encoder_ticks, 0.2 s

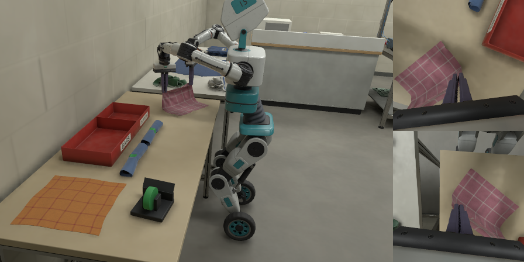R joints 120 43 -111 118 110 -80 74, 382 -167 131, 0 0 -100, 8 100 0, 2. L joints 111 11 -110 74 115 -82 -3, 513 38 130, 0 0 -100, 87 49 0, 6. Torso joints 295. Base. Camera 43 1951 770, 12 -90 -42, -99 -16 5
3418,2538,781,3391,3298,1135,2888,2,3315,2170,797,2891,3354,1119,2015,6,295,0,0,2048

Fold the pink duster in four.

3415,2546,776,3441,3283,1150,2927,0,3324,2192,784,2959,3350,1147,2051,4,294,0,0,2048
